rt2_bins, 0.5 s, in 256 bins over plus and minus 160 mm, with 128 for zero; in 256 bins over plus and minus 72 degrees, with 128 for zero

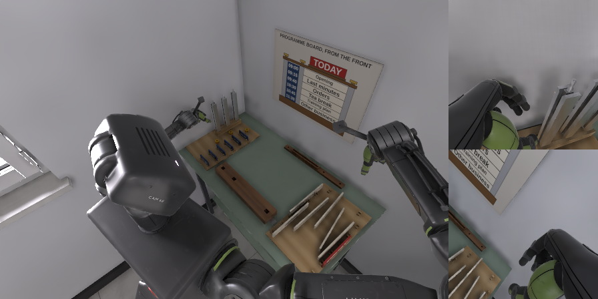R 519 -284 365, -1 0 -100, 100 0 -1, 19, tips 15 21 125, 15 67 126, 6 44 74, -10 40 66, -22 39 60. L 583 460 156, 63 -15 -76, -23 -97 0, 37, tips 15 -21 124, 24 -73 125, 6 -73 125, -10 -40 66, -22 -39 60. Base. Camera -25 -291 939, 46 50 -73, 63 -76 -12

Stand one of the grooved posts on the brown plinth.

0 128 128 128 128 128 128 240 128 134 128 128 122 128 128 128 128 128 128 128 128 128 128 128 128 128 128 128 128 156 128 128 128 128 128 128 128 128 128 128 128 128 128 128 128 128 128 128
